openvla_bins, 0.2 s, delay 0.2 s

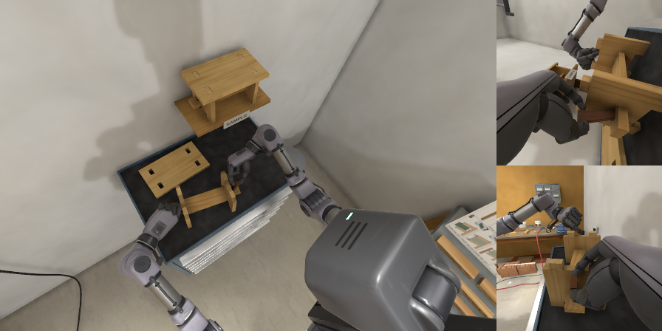R -46 65 951, -11 92 37, -94 2 -34, 10, tips 11 28 124, 22 61 125, 5 45 63, -12 43 56, -28 40 51. L -282 152 876, -14 -46 88, -78 60 19, 9, tips 14 -31 123, 22 -64 125, 5 -45 63, -12 -43 55, -28 -41 51. Base. Camera 1001, 11 -46 -88

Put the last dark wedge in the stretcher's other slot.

128 128 128 128 128 128 45 130 125 128 128 132 128 128 127 131 128 127 131 128 127 130 128 128 128 128 128 128 36 128 129 128 128 127 128 128 128 128 128 128 128 128 128 128 128 128 128
